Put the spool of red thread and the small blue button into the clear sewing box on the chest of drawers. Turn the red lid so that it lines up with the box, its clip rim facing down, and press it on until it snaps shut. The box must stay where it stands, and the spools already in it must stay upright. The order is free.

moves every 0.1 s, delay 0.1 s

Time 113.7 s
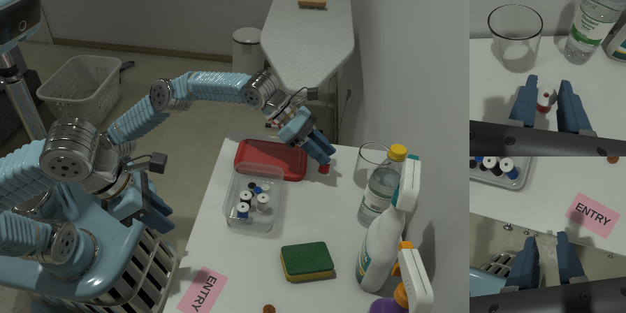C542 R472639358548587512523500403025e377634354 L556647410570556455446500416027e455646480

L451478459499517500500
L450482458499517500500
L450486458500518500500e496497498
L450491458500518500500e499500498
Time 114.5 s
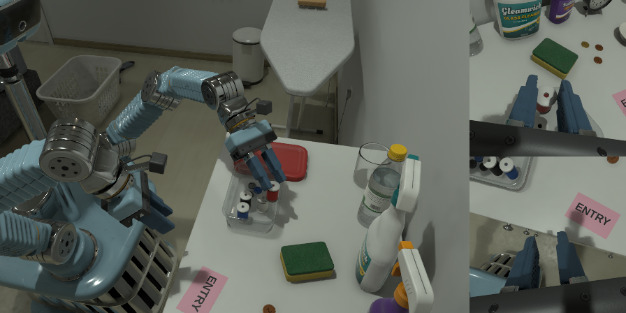C542 R472639358548587512523500403025e378634354 L522641380545556430416500446027e451643478

L488501491499504500500
hold
hold
L500498502
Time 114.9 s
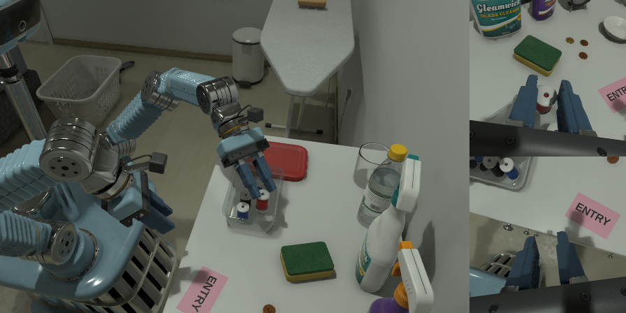C542 R472639358548587512523500403025e377634354 L519642378543555429414500449027e451643478

L500499502
L500505503
L500513503
L500521504e506501516
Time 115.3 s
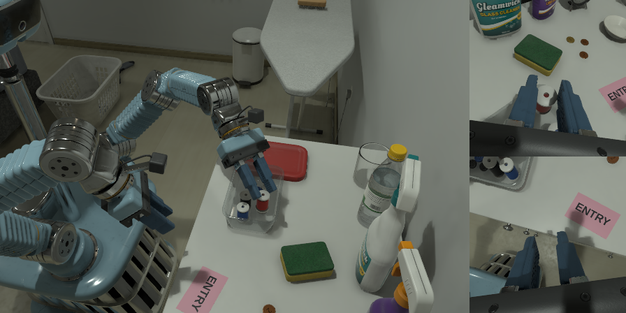C542 R472639358548587512523500403025e377634354 L519644378543555428414500449027e451643480

L500525503
L500523502
L500518501
L499513501
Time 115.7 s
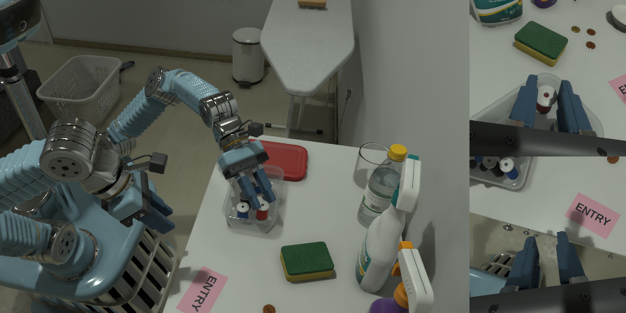C542 R472639358548587512523500403025e377634354 L519653379543555428414500449027e452643485

L499510501
L499506501
hold
hold
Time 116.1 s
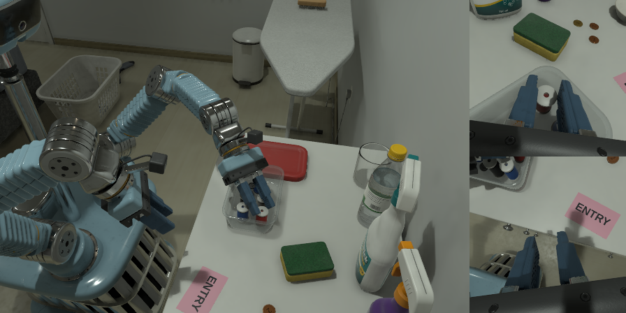C542 R472639358548587512523500403025e378634354 L519656378543555428414500449027e453643486

hold
L499499502500500500504
hold
hold
hold
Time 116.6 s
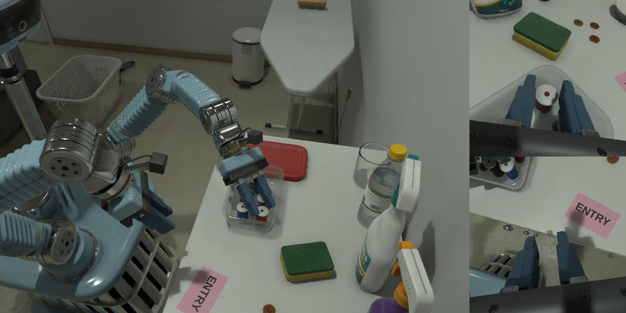C542 R472639358548587512523500403025e378634354 L519656379543555428414500449031e453643487

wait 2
L499494502
L499488504
L496483514501498500500
L492482528501496501500
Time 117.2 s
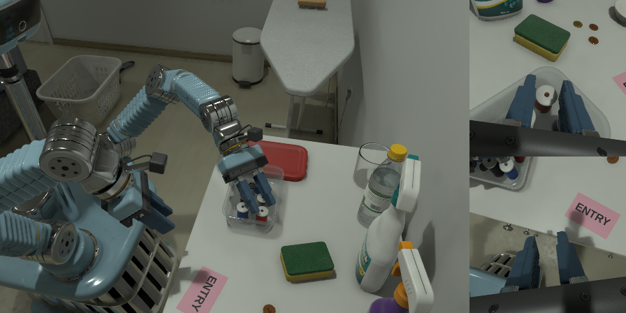C542 R472639358548587512523500403025e378634354 L519653380543555429414500448031e452642487

L488483544502494501500
L486486554502492502500
R501499506500499500500 L484488560503491502500
R505500514500496500500e506501498 L483490563503490502500
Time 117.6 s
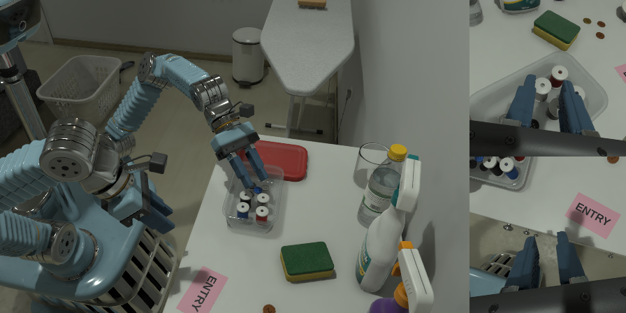C542 R472639359548587512523500403025e378634354 L514648398549558434420500440031e442635501

R510500527500491499500e514503496 L483491564503490502500
R514501538500486499500e523506491 L483492563503490503500
R518502546500483500500e534511488 L483492563503491503500
R521503552500481500500e543512489 L483492564503491503500
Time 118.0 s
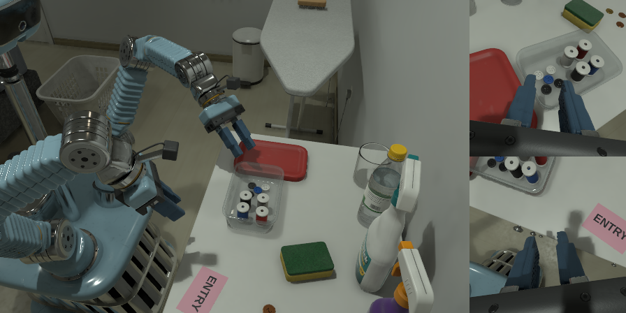C542 R477640371546587519538500407025e385636352 L508645422555561443428500431031e425629514

R521503552500481500500e544511495 L484492561503491503500
R519502549500482499500e540509502 L486493556503491503500
R517502544500484499500 L487493550503492503500
R517503543500484499500 L487494549502493503500
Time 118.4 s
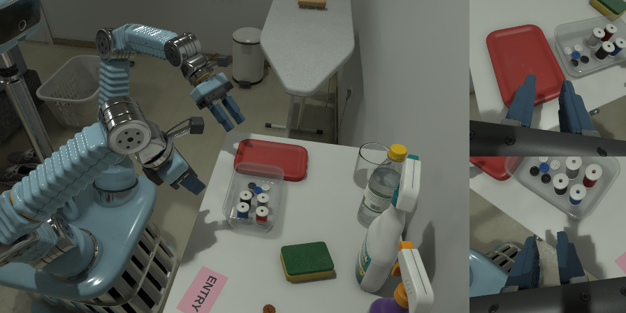C542 R485642389540587529558500419025e401639351 L503643443559565451436500423031e408626519

R517503544500484499500 L486493551502493503500
R518504546501483499500 L485493555502492502500
R519506548501482500500 L485493559502491503500
R520509550500481500500 L484493561502490503500
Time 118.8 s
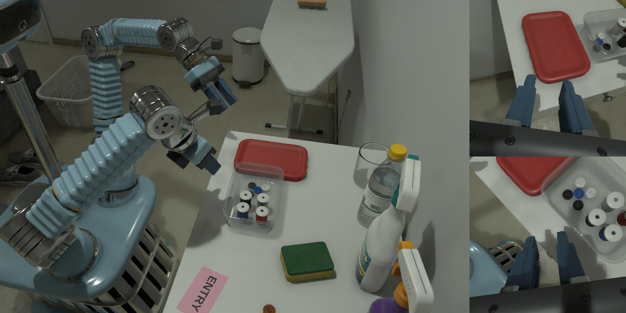C542 R492644405533587537574500433025e416643357 L498641462561567459444500417031e397627525

R521511551500480500500 L484493559502491503500e478508518
R519513549500480499500 L485493553502492503500e484509518
R519516545501481499500 L489494541502494502500e491508517
R516517538501483499500 L493496527501495502500e496505511
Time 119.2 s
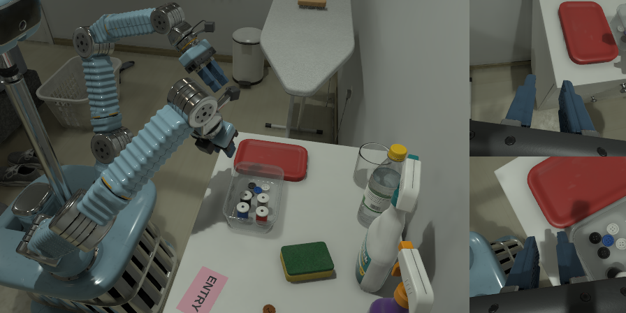C542 R499648421524587543588500452025e428646365 L494639481563570465452499412031e390630530

R512516529500487500500 L496497513
R507512520500491500500
L499498501501500500500
hold
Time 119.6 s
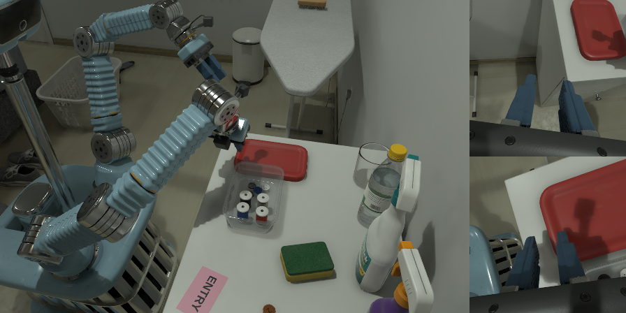C542 R503655432516587547594501467025e438651374 L493639486563571468455499411031e389631533

hold
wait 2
L499499498
L499499497
hold
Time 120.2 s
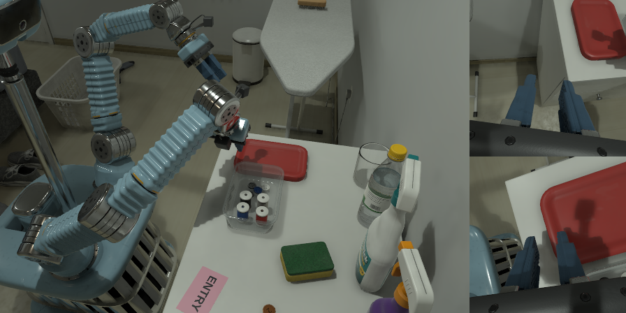C542 R503655432516587547594500467025e437651374 L493639486563571468455500411031e389631533

hold
hold
R502505506500496500500
R505511513500492500500
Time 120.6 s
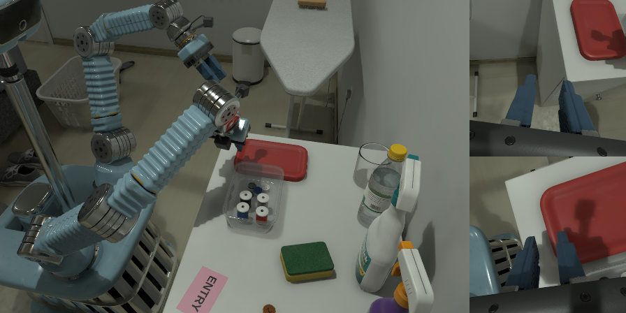C542 R503655432516587547595500467025e438652374 L493639485563571468455500411031e389631533

R507517518500490500500
R506517518500491500500
R504516513500494499500
R501513507500496499500
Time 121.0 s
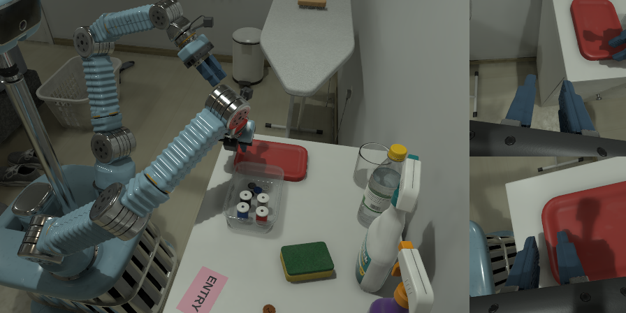C542 R506662439510587549598500478025e442655378 L493639485563571468455500411031e389631533

R499508502
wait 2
L499498499
hold
R499499500500500501482
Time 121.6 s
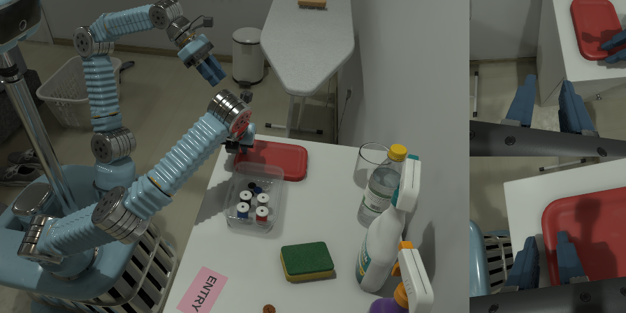C542 R506664439510587549598499480025e443656376 L493639485563571468455500411031e389631533

R500498500
hold
R499498499
hold
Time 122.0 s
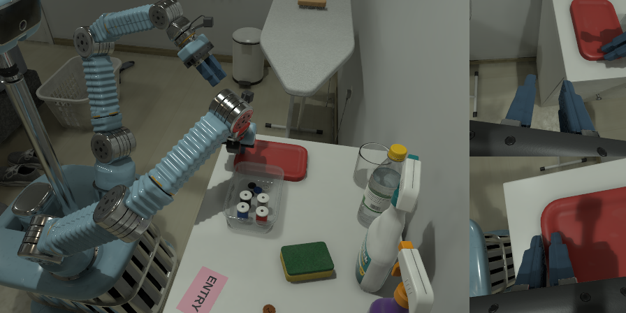C542 R507664440510587549598500480011e443656377 L493639485563571468455500411031e389631533

hold
R500493502501501499504
R500484506501503499500
R502473512501507499500
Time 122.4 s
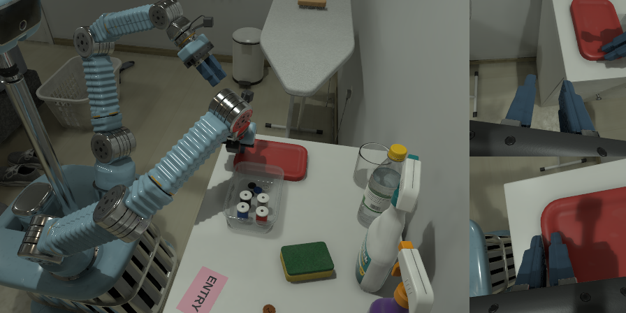C542 R507662440511586549598500479011e443656379 L493639485563571468455500411031e389631533

R504464519501512499500
R505462519501516498500
R505466516501519497500
R505473507501521497500
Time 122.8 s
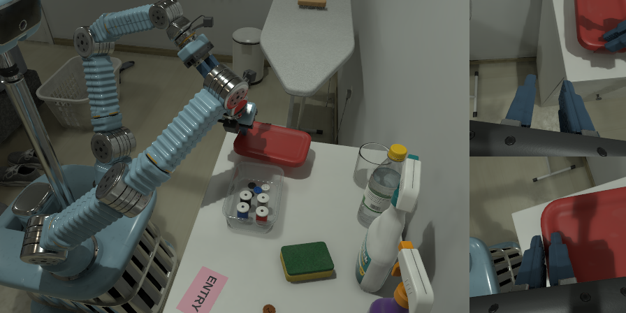C542 R508649447521586547592499461011e441650393 L493639485563571468455500411031e389631533

R505480501501522498500
R505486494500521499500
R505491491500521499500
R506495487500521498500
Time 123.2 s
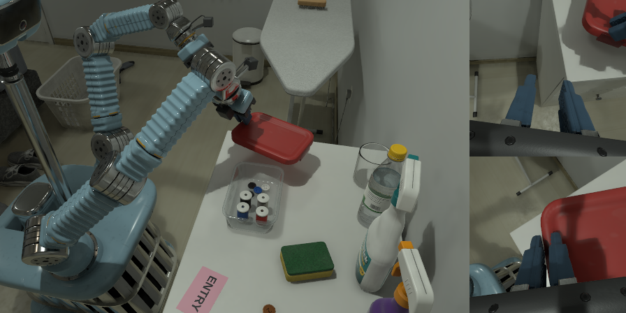C542 R511644446534585540578498438011e437647395 L493639485563571468455500411031e389631533

R506496484500521498500
R506497482500521499500
R506498481500521499500
R506500480500521499500
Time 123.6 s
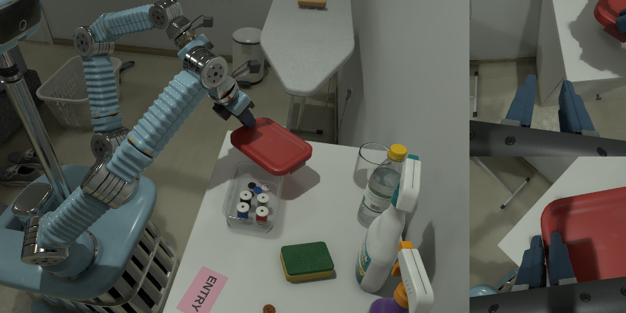C542 R513644440545584529558497419011e435644390 L493639485563571468455500411031e389631533

R505500480500521498500
R505501480500521499500
R505500480499521499500
R506501479499520499500
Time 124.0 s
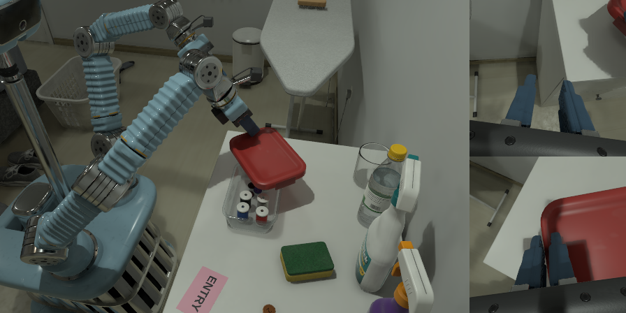C542 R516644433552584516534497406011e432643387 L493639485563571468455500411031e389631533

R506501479499520499500
R506502478499521499500
R505502479499521499500
R505502479499521499500
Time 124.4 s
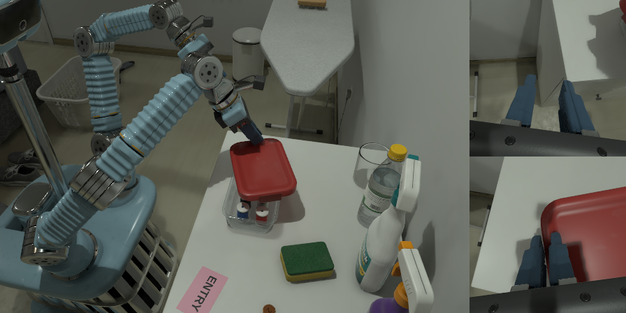C542 R518645425555583500507496400011e431642388 L493639485563571468455500411031e390631533

R505502479500520499500
R504502482500517499500
R503501485499514499500
R501500490499509500500
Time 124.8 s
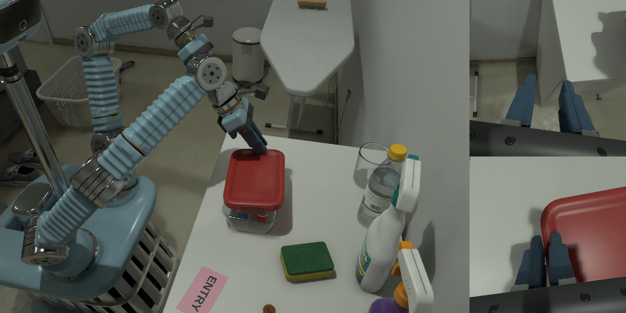C542 R520647418555583488485496401011e431642389 L493639485563571468455500411031e390631533

hold
hold
hold
R499502500
R499505500501501500500
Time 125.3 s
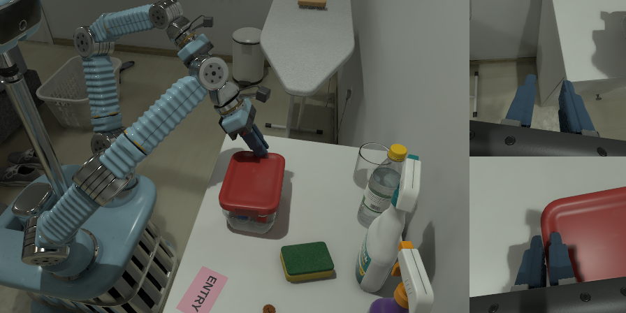C542 R520647417554583485481495402011e432642390 L493639485563571468455500411031e389631533

R499507499
R499506499
R499505498
R500503498
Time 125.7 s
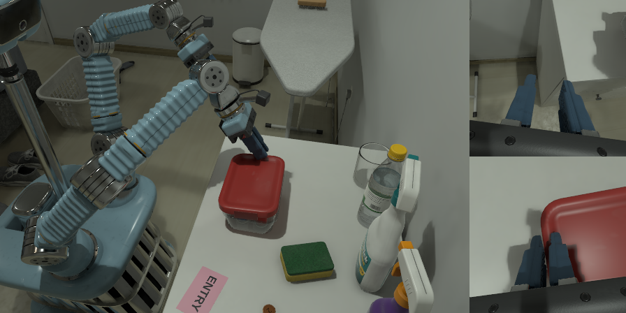C542 R521650417554583485480496402011e431642388 L493639485563571468455500411031e389631533

R501501497
R502500495
R502499495
R502499495
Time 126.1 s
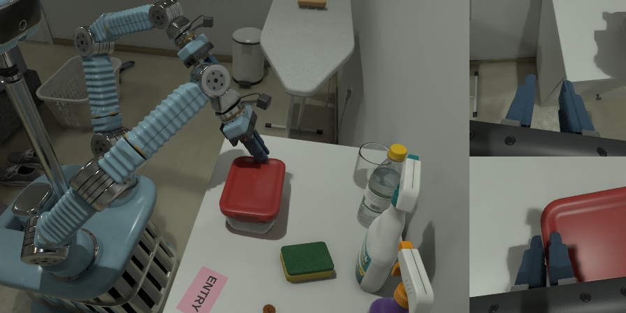C542 R521651416554583485480496402011e432642387 L493639485563571468455500411031e389631533

R501499496501500501500
R501500496503500503500
R500501497504500504500
R500502498503500503500
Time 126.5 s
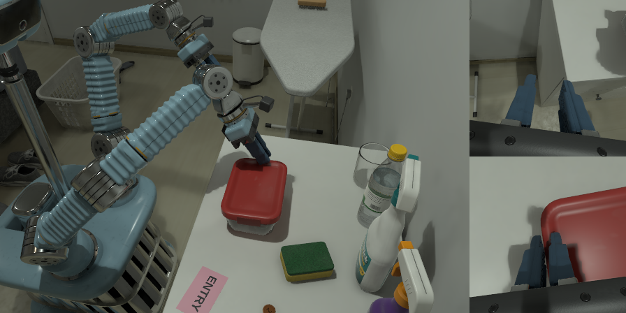C542 R522651414552585488480498402011e433644388 L493639485563571468455500411031e389631533

R499501500502500502500
R498501501502500502500
R497500502
R497500502501500501500
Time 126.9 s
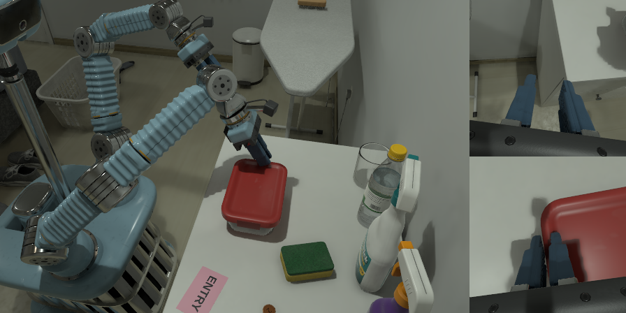C542 R522652415549587490480500402011e434644388 L493639485563571468455500411031e389631533

hold
hold
R499498500
hold
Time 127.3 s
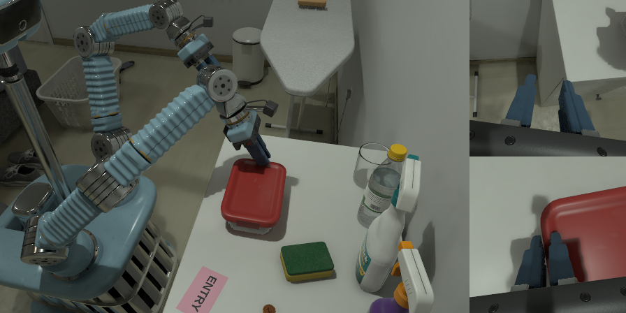C542 R522653415549587491480501402011e434644388 L493639485563571468455500411031e389631533

hold
hold
R499498499500500500510
R499498499500500500507
hold
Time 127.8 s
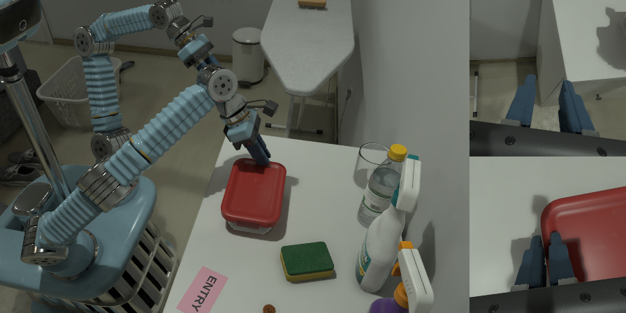C542 R522652415548587491480501402017e434644388 L493639485563571468455500411031e389631533

hold
R498499500
hold
R499495499
R499490498
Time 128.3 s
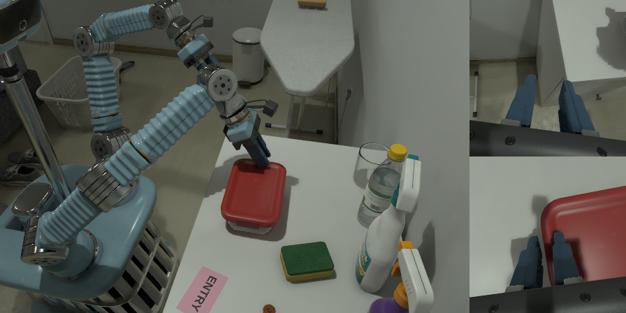C542 R522652415548587491480501402018e434644389 L493639485563571468455500411031e389631533

R498486492500498500500
R495485482500495499500
R493487468500492499500
R491492456499490499500
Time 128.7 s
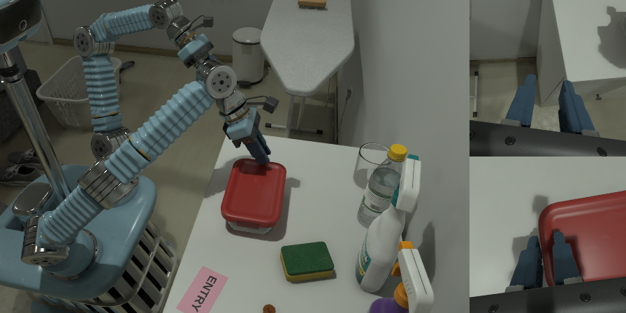C542 R521648411549587493484501401018e433643386 L493639485563571468455500411031e389631533

R491498454499490499500
R492505459500491499500
R494510472500493499500
R496512486
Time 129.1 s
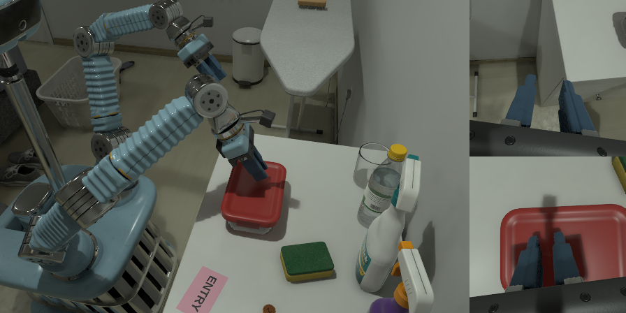C542 R518648397551586497495500400018e427642374 L493639485563571468455500411031e389631533

R498512496
R499510500
R499510500 L499499500
R499509499
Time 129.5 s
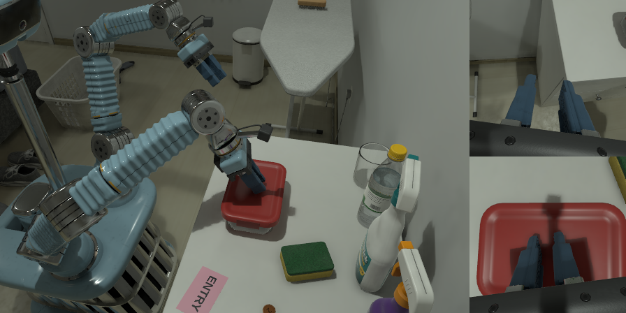C542 R518653394552586499498500400018e423642367 L493639485563571468455500411031e390631533

R499511499
hold
hold
hold
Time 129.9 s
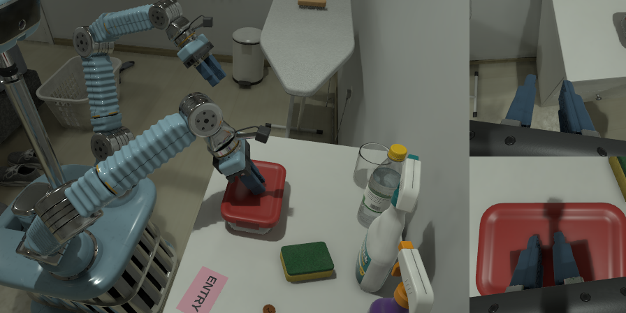C542 R518653394553585499498500400018e422641366 L493639485563571468455500411031e389631533

R498492499500500503540
R494475499500500503540
R482460500500500501540
R466456501500500500527
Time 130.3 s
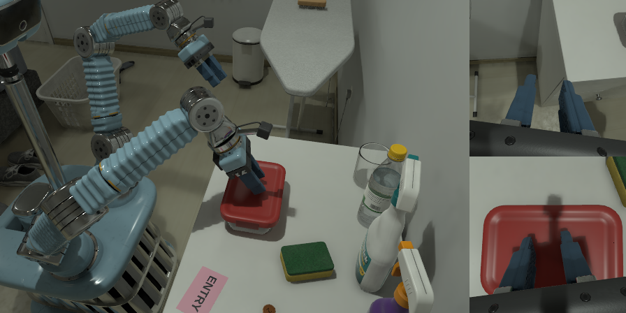C542 R515646393551586499498500400047e424641371 L493639485563571468455500411031e390631533

R455465500
R452475499
R459486500
R469492501
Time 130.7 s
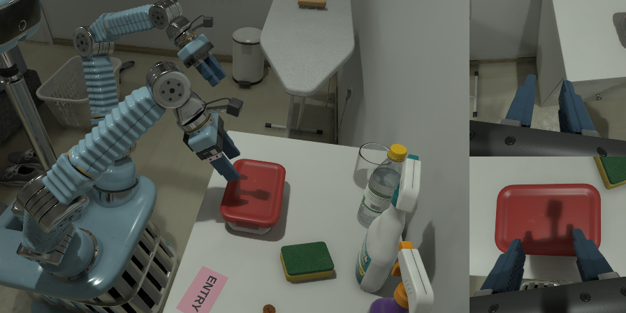C542 R499636394552586499498500400060e412635368 L493639485563571468455500411031e389631533

R483497500
R492498500
hold
hold
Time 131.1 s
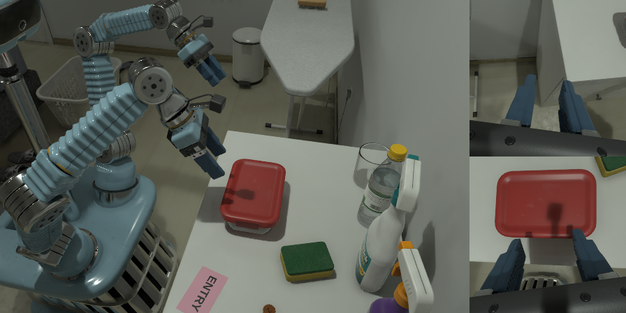C542 R495636394551586499498500400060e408633367 L493639485563571468455500411031e390631533

hold
hold
hold
hold
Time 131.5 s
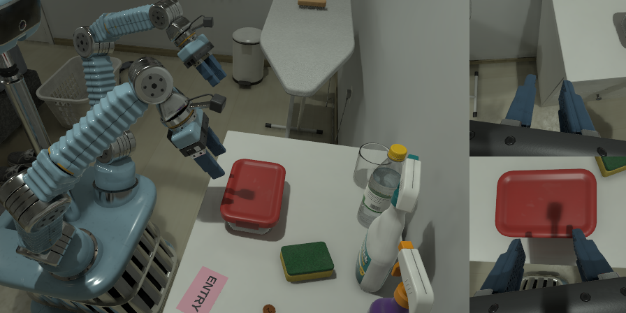C542 R495636394551586499498500400060e408634367 L493639485563571468455500411031e390631533

hold
hold
hold
hold
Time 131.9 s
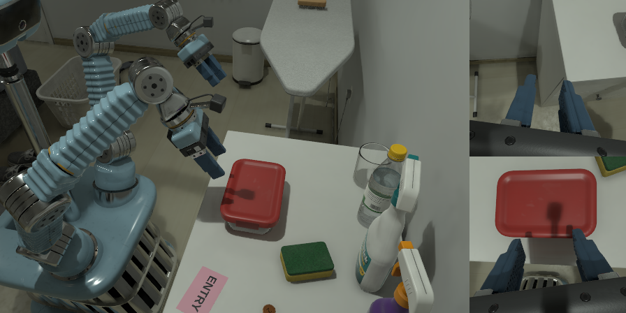C542 R495636394551586499498500400060e408634367 L493639485563571468455500411031e389631533

done
